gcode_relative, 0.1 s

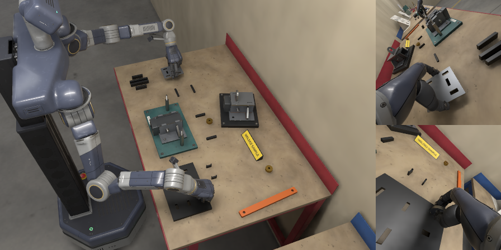R 454 -488 37, -1 0 -100, 100 -1 -1, 3, tips 15 37 123, 24 55 126, 5 56 125, -10 40 58, -21 40 53. L 569 287 34, -1 0 -100, 1 100 0, 83, tips 15 1 124, 24 -98 127, 6 -96 125, -10 -43 56, -22 -42 51. Base. Camera 203 -1059 1197, 21 62 -76, 95 -32 0

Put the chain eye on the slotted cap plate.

T1 G91 G1 X-2.6 Y6.1 Z14.0 A0.0 B0.0 C0.0 S0.0
T1 M100 (little) -0.4 0.9 -1.8
T2 G91 G1 X-3.8 Y-8.9 Z13.9 A0.0 B0.0 C0.0 S68.1
